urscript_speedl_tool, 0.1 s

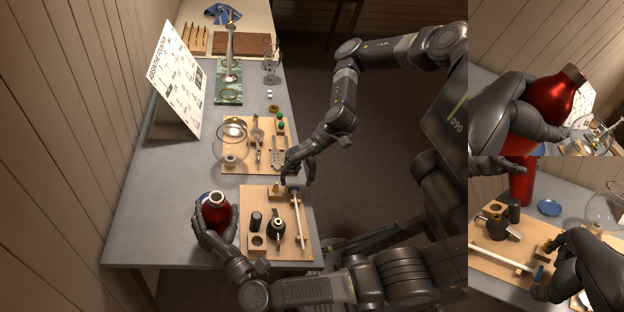R 218 699 540, 0 93 -38, -100 0 0, 39, tips 15 9 124, 15 84 126, 7 43 74, -10 40 66, -22 39 60. L -14 646 405, 4 2 100, 98 21 -4, 68, tips 28 -8 126, 22 -100 126, 4 -82 126, -13 -84 122, -27 -92 108. Base. Camera 762, 3 74 67, 100 -4 0

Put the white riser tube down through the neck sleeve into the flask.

speedl(in_tool([0.000, 0.000, 0.000, 0.00, 0.00, 0.00]), a=5) # right
rq_move(148) # right
set_thumb([0.000, 0.000, 0.000]) # right
set_index([0.000, 0.000, 0.000]) # right
set_middle([0.000, 0.000, 0.000]) # right
set_ring([0.000, 0.000, 0.000]) # right
set_little([0.000, 0.000, 0.000]) # right
speedl(in_tool([0.000, 0.000, 0.000, 0.00, 0.00, 0.00]), a=5) # left
rq_move(112) # left
set_thumb([0.000, 0.000, 0.000]) # left
set_index([0.000, 0.000, 0.000]) # left
set_middle([0.000, 0.000, 0.000]) # left
set_ring([0.000, 0.000, 0.000]) # left
set_little([0.000, 0.000, 0.000]) # left
set_base([0.000, 0.000, 0.00])
